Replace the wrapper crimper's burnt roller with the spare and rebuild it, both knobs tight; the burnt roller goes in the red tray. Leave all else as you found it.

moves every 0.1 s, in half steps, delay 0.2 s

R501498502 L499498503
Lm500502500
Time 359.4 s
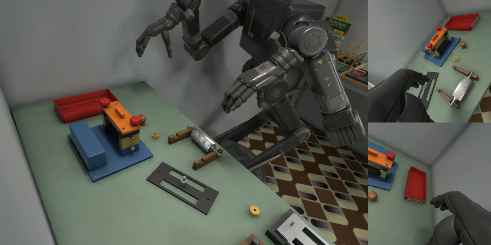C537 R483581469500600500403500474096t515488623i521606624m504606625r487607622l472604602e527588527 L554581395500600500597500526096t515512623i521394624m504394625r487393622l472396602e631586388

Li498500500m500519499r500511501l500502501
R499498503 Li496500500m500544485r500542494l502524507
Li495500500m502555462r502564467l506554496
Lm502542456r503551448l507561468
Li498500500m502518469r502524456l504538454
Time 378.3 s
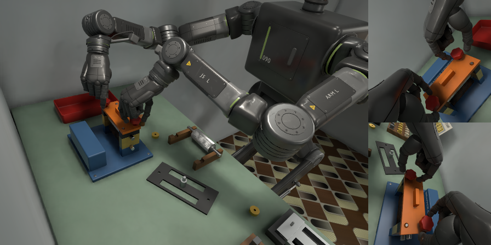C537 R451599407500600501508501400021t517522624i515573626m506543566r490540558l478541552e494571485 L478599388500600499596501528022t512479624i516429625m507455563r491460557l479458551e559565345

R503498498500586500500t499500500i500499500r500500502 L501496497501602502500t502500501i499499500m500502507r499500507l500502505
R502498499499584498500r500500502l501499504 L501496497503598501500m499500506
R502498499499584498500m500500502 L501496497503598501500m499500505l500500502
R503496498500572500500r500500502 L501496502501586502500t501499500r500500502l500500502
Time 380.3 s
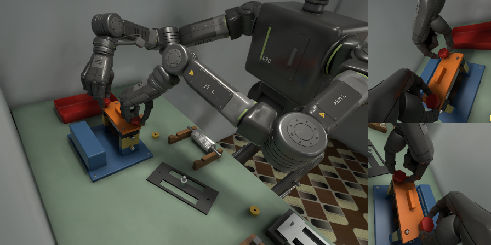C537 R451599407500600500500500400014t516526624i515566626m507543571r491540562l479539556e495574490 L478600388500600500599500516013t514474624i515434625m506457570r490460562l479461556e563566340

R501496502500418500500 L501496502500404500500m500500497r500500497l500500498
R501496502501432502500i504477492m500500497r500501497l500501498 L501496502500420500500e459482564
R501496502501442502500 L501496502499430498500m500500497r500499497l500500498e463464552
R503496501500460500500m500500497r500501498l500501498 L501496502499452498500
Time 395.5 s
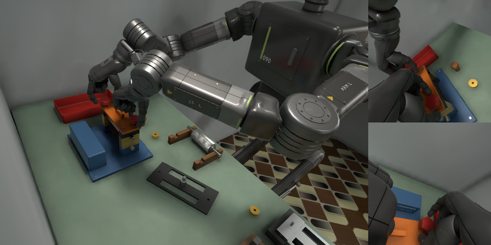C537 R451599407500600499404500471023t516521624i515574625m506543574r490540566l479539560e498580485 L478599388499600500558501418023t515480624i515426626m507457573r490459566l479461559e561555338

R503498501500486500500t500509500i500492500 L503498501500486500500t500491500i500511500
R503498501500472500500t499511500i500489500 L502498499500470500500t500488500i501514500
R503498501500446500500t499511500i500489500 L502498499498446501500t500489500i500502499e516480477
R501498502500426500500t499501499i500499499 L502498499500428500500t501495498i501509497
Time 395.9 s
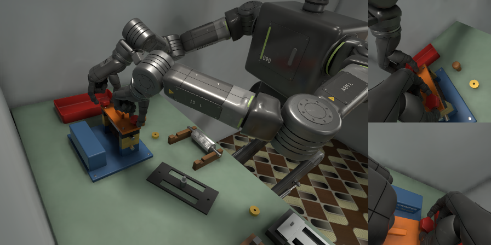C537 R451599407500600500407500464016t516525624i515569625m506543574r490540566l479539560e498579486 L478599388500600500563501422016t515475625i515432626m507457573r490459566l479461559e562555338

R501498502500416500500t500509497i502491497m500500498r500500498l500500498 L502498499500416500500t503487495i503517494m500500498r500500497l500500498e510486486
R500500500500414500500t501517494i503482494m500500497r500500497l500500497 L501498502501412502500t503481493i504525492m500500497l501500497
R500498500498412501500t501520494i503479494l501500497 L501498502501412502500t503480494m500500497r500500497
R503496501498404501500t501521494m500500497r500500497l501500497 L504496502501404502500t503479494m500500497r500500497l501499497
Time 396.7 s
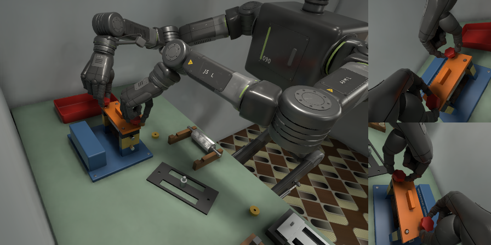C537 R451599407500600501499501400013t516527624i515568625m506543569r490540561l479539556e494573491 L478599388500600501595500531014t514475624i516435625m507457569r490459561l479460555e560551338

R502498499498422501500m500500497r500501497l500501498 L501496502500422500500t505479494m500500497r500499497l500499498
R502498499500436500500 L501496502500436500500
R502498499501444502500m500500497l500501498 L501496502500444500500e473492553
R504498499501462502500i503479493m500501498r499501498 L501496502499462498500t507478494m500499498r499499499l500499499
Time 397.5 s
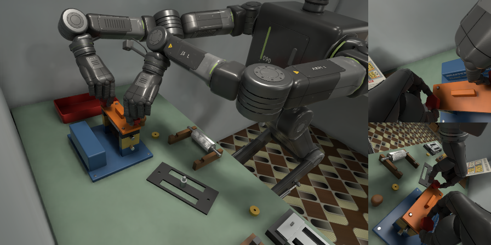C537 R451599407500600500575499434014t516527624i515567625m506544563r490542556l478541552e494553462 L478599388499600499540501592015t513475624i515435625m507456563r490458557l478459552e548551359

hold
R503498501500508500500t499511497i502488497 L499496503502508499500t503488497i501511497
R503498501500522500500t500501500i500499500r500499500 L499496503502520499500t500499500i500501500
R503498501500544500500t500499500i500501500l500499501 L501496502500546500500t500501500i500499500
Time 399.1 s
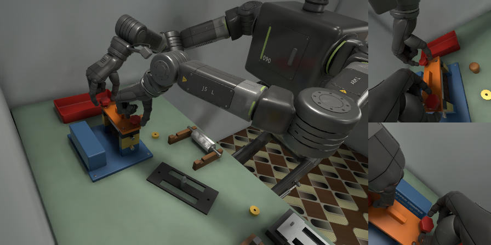C537 R451599407500600499422500437023t516521625i515573625m506544569r490540562l479539557e497578492 L478599388500600500584500446023t515480624i515427626m506457573r490460565l479462558e565549334

R503496501502538499500m500500502r500500502 L504498502501538502500
Rm500500502 Ll501499501
Rm500500502 L504498499500502500500
hold
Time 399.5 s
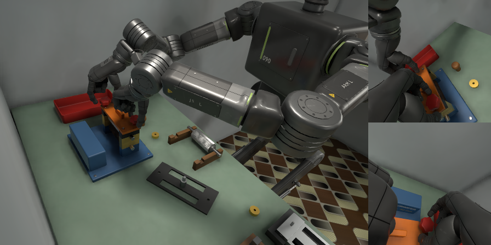C537 R451599407500600499404500471023t516521625i515574625m506544573r490540565l479539559e498580485 L478599388499600500558501419023t515480624i515427626m507456574r490460566l478462559e562553338

hold
R503498501500488500500t499503500i500498500 L500498500500488500500t500497500i500504500
R503498501500474500500t499508500i500492500 L500498500500474500500t500492500i500510500e506486488
R503498501500452500500t500512500i501488500 L503498501500452500500t501488500i501514500
R503498501500432500500t500512500i501488500 L503496501500432500500t500488500i500507500
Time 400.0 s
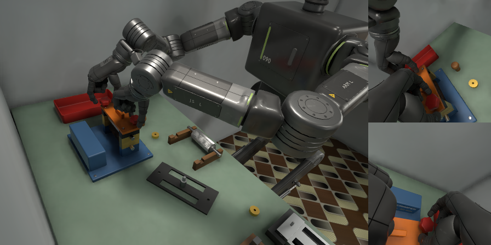C537 R451599407500600500405500468022t515521625i515573625m506544574r490540566l479539559e498579485 L478599388499600500560501420023t515480624i515427626m507456574r490460566l479461560e562553337

R501498502500420500500t501505498i501495498 L504498499500420500500t502495499i501508498e511480485
R502500499500416500500t500512496i502487496m500500497r500501498l500500498 L503498501500416500500t502488496i502516494m500500497r500500497l500500498
R502500499498414501500t501519493i503479492r500500497 L500498500501414502500t504481493i504524491l500500497
R503498501497410499500t501520493m500500497l501500497 L503498501501410502500t504480493i504524491m500500497r500500497
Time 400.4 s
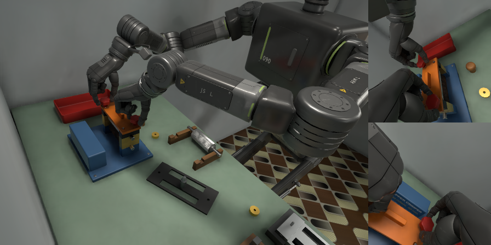C537 R451599407500600500427501432014t516527626i515568627m506544574r490540566l479539559e497578492 L478599388500600500588500452015t514474625i515432627m507456574r490460566l479461560e564548334

R503496501499402498500t501523493i504479493m500500497r500500497 L503496501500400500500t504477493i504523492m500500497r500500497l501500497
R502496499500394500500i504478493m500500497r500500497l501501498 L504496502500392500500m500500497r500500497
R502496499498388501500t500521493m500500497l500500498 L502496503500388500500m500500497r500500497l501499498e445500575
R503496501498396501500m500500497r500500497l500500498 L501496502500396500500m500500497r500500497l500500498
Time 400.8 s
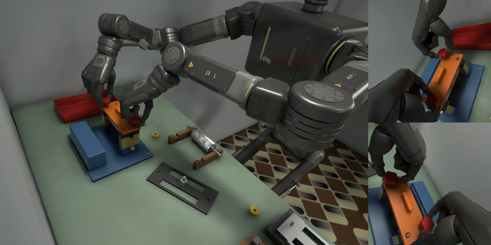C537 R451599407500600501482501402013t516527624i515567625m506544571r490540562l479539557e495574491 L478599388499600500599501514014t514474624i515434626m507456571r490460563l479461557e561546337

R503496501498416501500 L501496502500416500500
R502498499500432500500m500500497r500501497l500501498 L501496502500432500500t506477493m500500497r500499497l500500498
R502498499501440502500 L501496502500438500500
R503496501501454502500t501521494m500500497l500501498 L501496502500452500500m500500497l500499498e478500546
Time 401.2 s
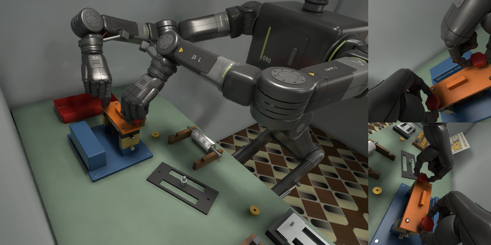C537 R451599407500600500550499413013t515527624i516567625m507544567r490540559l479540554e492564476 L478599388499600500567501575014t512475624i516435626m507456567r490460559l479461554e552547350

R503496501501476502500m500501498r499501499l500501498
Lt507477493m500499498r500499499l500499499
hold
Rr500501499
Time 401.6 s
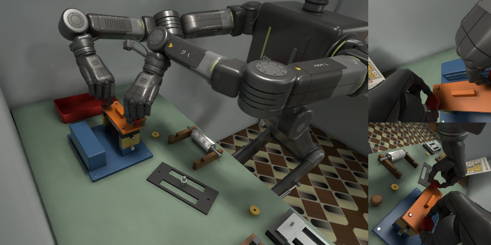C537 R451599407500600500575499434014t515527624i516567625m507544564r490541557l478541552e494553462 L478599388499600500540501592014t512475624i516435626m507456564r490459557l478460552e548548358

Lr499499499l500499499
hold
R503498501500504500500t501511497i501489497 L499496503502504499500t504488497i501511497r500499500
R503498501500514500500t499500500i500499500 L499496503502512499500t499500500i500501500r501501501l500501501
R503498501500532500500t500499500i500501500 L501496502500532500500t500501500i500499500
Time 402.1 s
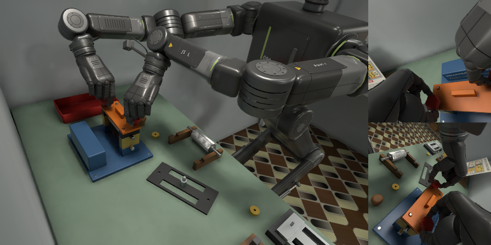C537 R451599407500600500575500434014t515527624i516567625m507545563r490542556l478541551e494553462 L478599388499600500540501592015t513475624i516435626m507455563r490458556l478458551e548548359

R503498501500556500500t500499500i500502500 L501496502500556500500t500501500i501499500
R504498502500572500500t500499500i500502500 L503498501499572498500t501501500i501498500
R504498502500588500500t501498500i500502500 L504498499499588498500t500502500i500498500e540490431
R504496499498602501500t501495500i500504500m500499504r500499504l500499503 L504498499500602500500t501505500i500494500m500501504r500501502l501501502
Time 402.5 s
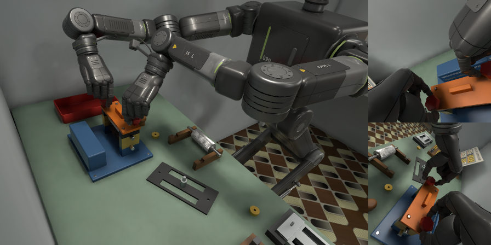C537 R451599407500600500559500419017t515525624i516570626m507545563r490542556l478541551e492561472 L477599388499600500558501581018t513477624i515433626m507455563r491459557l478459552e550548353

R504496499498612501500t500496500i499504500m500498507 L503498498502612499500t501504500m500501506r499499504l501501503
R506496498497610499500i500502500m500498508r500497505l501498504e518546548 L504498499502612499500t502501500m500500506r499501506e547498441
R503498498499604498500i500499500m500500506r500499505l501499504 L503496498500606500500m499500506r500500503l500501505e537488458
R502498499499594498500i500499500m500501504l500500503 L501496497501594502500i499500499m499500505r500500502
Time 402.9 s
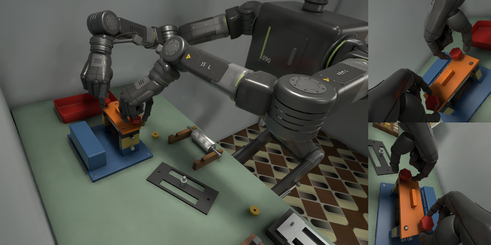C537 R451599407499600501494501400022t515521624i516574626m507544567r490541559l478541553e495573490 L478599389500600499597500526024t514481624i516428626m507456566r491459559l478460553e559547339

R502496499500588500500r500501503l500500503 L501498497503586501500m500501504r500500502l500500504
R503498498500582500500m500500502r500500502 L502498499503582501500t500499500m500500502
R503498498500584500500r500500502 L502496499501582502500m500500501r500500502
R503498498500580500500l500500501e501502456 L501498502500580500500m500500501r500500502
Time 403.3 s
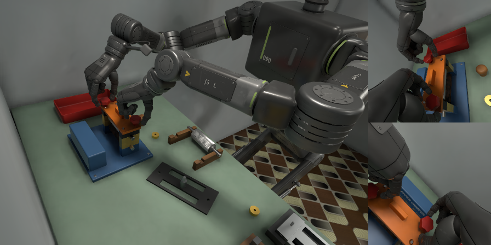C537 R451599407500600500433500426023t515521624i515573626m507544573r490540564l478540557e497578492 L478599388500600499591500459024t515480624i515427625m506456573r490459563l478461558e564546334

R503498501501554502500 L501498502500556500500
R501496502503522501500
R503498501502504499500
hold
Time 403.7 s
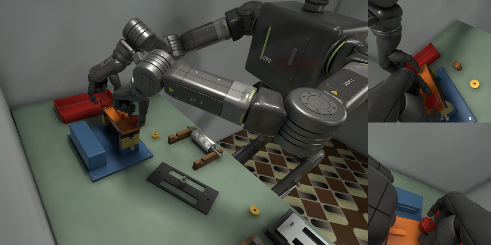C537 R451599407500600499405499469023t515521624i515573626m507543574r490540566l478539559e498580485 L478599388500600500559500420023t515479624i515426625m506457574r490460565l478461559e561551337

R503498501
R503498501500494500500t500505500i500494500 L502498499500496500500t500495500i500504500
R503498501500484500500t500511500i500489500 L502498499500484500500t500489500i500510500
R501498502500468500500t500512500i500487500 L503498501500466500500t500488500i500511500
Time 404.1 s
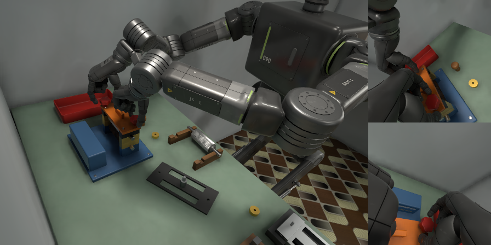C537 R451599407500600500404500471023t515521624i515573626m507543574r490540566l478539559e498579485 L478599388499600500558500418023t515479624i515426625m506457574r490460566l478461559e561551338

R503498501500444500500t500504500i500498499 L503498501500444500500t500495500i501511500e517476479
R503498501500428500500t500507498i501491497m500500499r500500499 L503498501501430502500t502494498i501505498
R501498502500422500500t500515495i503483494m500500497r500500497l501500498 L503498501501422502500t503485495i502513495m500500497r500500497l501500498
R500498500500420500500t501520493i504477492 L503498501500418500500t504477492i503520493
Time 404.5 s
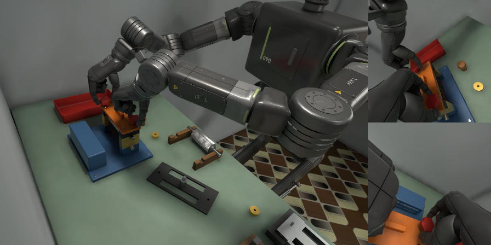C537 R451599407500600500414500450015t516526625i514568627m507543574r490540566l478539559e497579489 L478599388500600500575500434014t513474625i515432626m506457574r490460566l478461559e563549335

R500496500498420501500m500500497r500500497l501501497 L501496502502418499500t504478493m500500497r500500497l501500497
R503496501497412499500t500522493i503477492m500500497r500500497 L502496503501412502500i503520494m500500497r500500497
R503496501499400498500i503477493m500500497l500500498 L501496502501400502500m500500497l501500498
R501496502500392500500m500500497r500500497l500500498 L501496502500390500500t504478493m500500497r500500497l500500498
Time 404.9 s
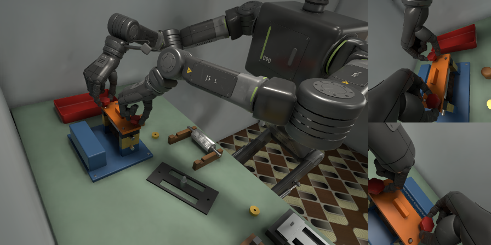C537 R451599407500600501454501411014t516527624i515567625m507543571r490540563l479540557e496576493 L478599388500600500599500484013t514473624i515433625m506456571r490460563l479461557e563544334

R501496502498388501500 L499496503500388500500
R502496499498398501500m500500497r500501497l500501498 L499496503500398500500t505478493m500500497r500500497l500500498
R502496499500420500500 L501496502500420500500e459504567
R502498499501436502500i504477492m500500497r500501498l500501498 L501496502500434500500t507477493i503518494m500500497r500499498l500499498
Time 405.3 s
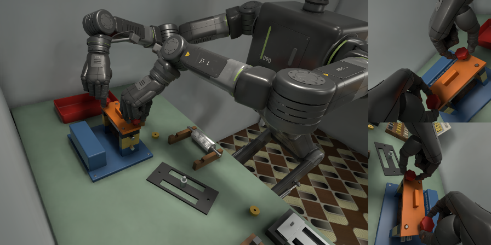C537 R451599407500600500525500403013t516527624i515567626m507544568r490540560l479540554e493569484 L478599388499600500584500554014t513474624i515434625m507456568r490460560l479461555e555544344

R502498499501440502500 L500496500500440500500
R503496501501456502500t499521493m500501498r499501498l500501498 L498496501500456500500m500499498l500499498
Lm500499498r499499499l500499499
hold
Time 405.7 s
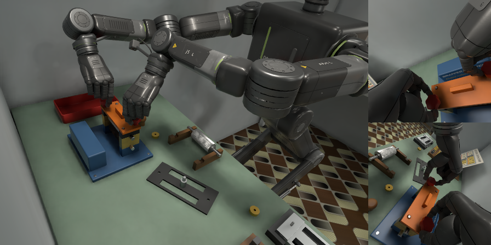C537 R451599407500600499569499428014t516527624i515567626m507544564r490541557l478541552e493557467 L478599388499600500547501588014t512474624i516434625m507456565r490459558l479460552e549546356

hold
Lt509477493i502518494r500499499l500499499
hold
R501494502
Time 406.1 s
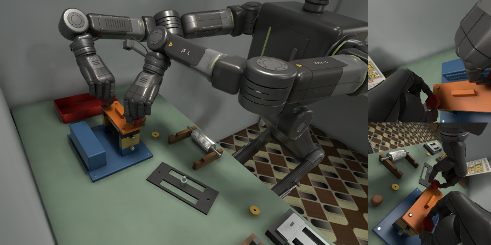C537 R451599407500600500575500434014t516527624i515567626m507545563r490542556l478542551e493554463 L478599388499600500540501592014t512474624i516434625m507455563r490458557l478459551e548546359

hold
hold
R501494502500508500500t499514497i503485496r500501500 L498496501502508499500t506485496i502512497
R501494502500520500500t500503499i501496499r500501500 L498496501502520499500t501496499i500503499
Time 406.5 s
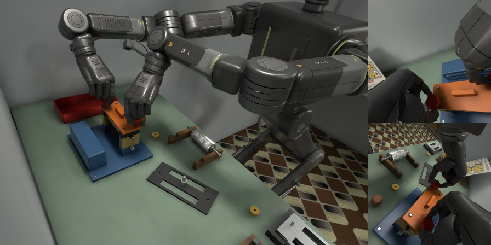C537 R451599407500600500575500434014t516527624i515567626m507545563r490542556l478542551e493554463 L478599388499600500540501592014t513474624i515434625m507455563r490458556l478458551e548546359

R501496502500544500500t500499500i500501500r500499500 L498496501500544500500t500501500i500499500e517488464
R501496502500566500500t500499500i499501500r500499500 L500498500500566500500t499501500i500499500
R501496502500582500500t500498500i499501500 L503498501500580500500t500501500i500498500
R503498501500598500500t501497500i500501500 L504498499499596498500t500501500i500497500e547496424
